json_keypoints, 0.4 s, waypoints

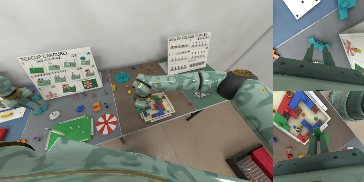R 387 30 88, 1 -1 -100, -100 9 -1, 11. L 277 710 52, -2 0 -100, 97 -25 -2, 28. Base. Camera 132 14 583, 59 11 -80, 19 -98 0
{"right": {"points": [385.3, 31.3, 208.2, 402.3, 28.7, 88.4, 371.6, 31.5, 88.0]}, "left": {"points": [279.7, 710.2, 172.2, 300.6, 704.3, 51.8, 254.2, 716.0, 52.7]}, "base": [0.0, 0.0, 0.000]}

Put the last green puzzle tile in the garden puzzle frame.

{"right": {"points": [382.4, -19.1, 183.3, 392.1, -16.3, 63.3, 374.4, -25.7, 63.3]}, "left": {"points": [279.7, 710.0, 172.5, 300.6, 704.2, 52.1, 254.1, 716.0, 53.0]}}
